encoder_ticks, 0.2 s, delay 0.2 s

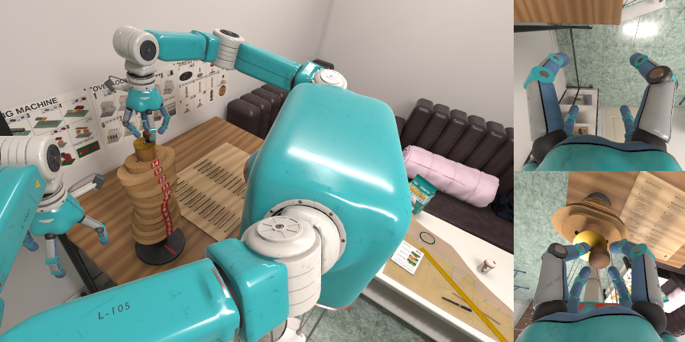R joints 93 30 -64 85 96 -100 -151, 450 -41 493, -1 1 -100, -69 -72 0, 42, tips 0 -28 123, 28 0 123, 0 28 123, -29 0 123. L joints 73 66 -64 110 -88 91 -91, 435 265 416, 2 0 -100, -88 -48 -1, 107, tips 0 60 123, 60 0 123, 0 -60 123, -61 0 123. Torso joints 628. Base. Camera 58 477 917, 13 -75 -65, -95 -28 13
3102,2386,1320,3019,3139,912,327,42,0,-28,123,28,0,123,0,28,123,-29,0,123,2883,2794,1319,3302,1046,3079,1007,107,0,60,123,60,0,123,0,-60,123,-61,0,123,628,0,0,2048

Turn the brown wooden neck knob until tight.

3098,2385,1318,3021,3135,916,327,27,0,-19,123,20,0,123,0,20,123,-21,0,123,2883,2794,1319,3302,1046,3079,1007,107,0,60,123,60,0,123,0,-61,123,-60,0,123,628,0,0,2048
